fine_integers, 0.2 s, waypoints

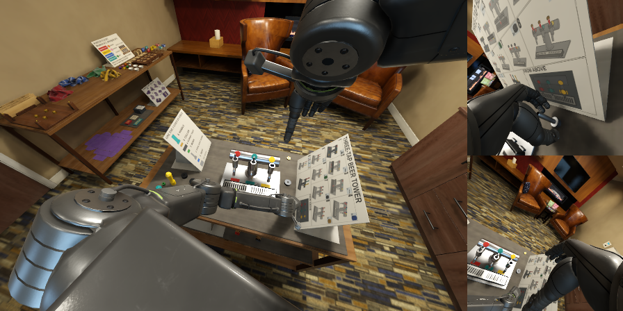R 408 55 569, 0 0 -100, 100 0 0, 81, tips 13 -10 103, 18 89 104, 3 90 105, -11 90 102, -24 88 86. L 488 -60 43, 0 0 -100, -92 40 0, 37, tips 12 -14 104, 19 -64 106, 5 -64 106, -8 -34 55, -18 -33 50. Base. Camera 121 38 774, 56 32 -77, 49 -87 0
40759,5516,56935,-22213,-22198,38,8060,1254,-1037,10329,1775,8900,10427,331,8963,10528,-1055,8991,10218,-2364,8786,8575,48780,-6043,4280,17266,-26245,9,3701,1226,-1443,10448,1949,-6405,10551,538,-6404,10559,-796,-3410,5511,-1783,-3271,5012,0,0,0

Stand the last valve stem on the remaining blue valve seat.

40745,5524,56933,-22207,-22196,39,8060,1252,-1034,10330,1776,8898,10428,330,8961,10529,-1056,8989,10218,-2365,8784,8576,48784,-5966,2750,17277,-26253,20,3728,1232,-1440,10449,1967,-6481,10538,489,-6410,10571,-797,-3409,5515,-1769,-3273,5023,-1,10,2
